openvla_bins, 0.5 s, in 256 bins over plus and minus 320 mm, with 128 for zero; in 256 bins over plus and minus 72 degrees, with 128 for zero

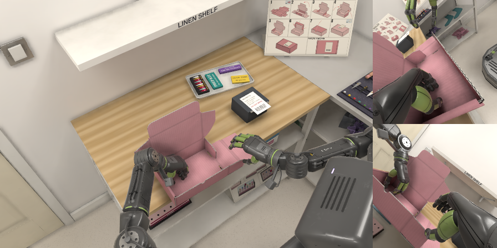R 192 108 1146, -39 24 89, -66 -75 -9, 57, tips 15 11 124, 21 83 126, 4 83 125, -12 84 122, -28 85 109. L -33 209 1195, 1 68 73, -81 44 -39, 24, tips 15 -28 124, 21 -67 125, 4 -67 125, -12 -67 122, -27 -69 109. Base. Camera 1846, -6 -64 -77

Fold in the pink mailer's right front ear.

117 125 146 130 124 128 154 128 128 128 128 128 128 128 128 128 128 128 128 128 128 128 128 128 128 128 128 128 88 128 128 128 128 128 128 128 128 128 128 128 128 128 128 128 128 128 128
